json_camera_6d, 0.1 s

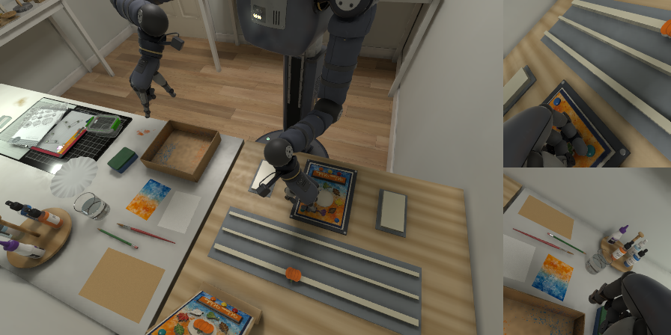R -286 -197 727, 11 55 83, -60 70 -38, 65, tips 15 -8 124, 15 99 126, 6 44 74, -10 40 66, -21 39 59. L 145 117 734, -1 48 87, -84 -48 26, 8, tips 17 -31 106, 18 -64 108, 7 -43 74, -10 -40 66, -21 -39 59. Base. Camera 705, -11 -55 -83
{"right": {"position": [-0.286, -0.197, 0.727], "rotation": [0.792, 0.457, -0.405, -0.601, 0.701, -0.385], "gripper": 0.065, "thumb": [0.015, -0.008, 0.124], "index": [0.015, 0.099, 0.126], "middle": [0.006, 0.044, 0.074], "ring": [-0.010, 0.040, 0.066], "little": [-0.021, 0.039, 0.059]}, "left": {"position": [0.145, 0.117, 0.734], "rotation": [-0.548, 0.729, -0.410, -0.836, -0.483, 0.259], "gripper": 0.008, "thumb": [0.017, -0.031, 0.106], "index": [0.018, -0.064, 0.108], "middle": [0.007, -0.043, 0.074], "ring": [-0.010, -0.040, 0.066], "little": [-0.021, -0.039, 0.059]}, "base": [0.000, 0.000, 0.000]}

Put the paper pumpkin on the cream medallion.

{"right": {"position": [-0.286, -0.197, 0.727], "rotation": [0.792, 0.457, -0.405, -0.601, 0.701, -0.385], "gripper": 0.065, "thumb": [0.015, -0.008, 0.124], "index": [0.015, 0.103, 0.124], "middle": [0.006, 0.044, 0.074], "ring": [-0.010, 0.040, 0.065], "little": [-0.021, 0.039, 0.059]}, "left": {"position": [0.145, 0.118, 0.734], "rotation": [-0.548, 0.730, -0.409, -0.837, -0.483, 0.259], "gripper": 0.008, "thumb": [0.017, -0.029, 0.106], "index": [0.018, -0.065, 0.108], "middle": [0.007, -0.043, 0.074], "ring": [-0.010, -0.040, 0.065], "little": [-0.021, -0.039, 0.059]}, "base": [0.000, 0.000, 0.000]}
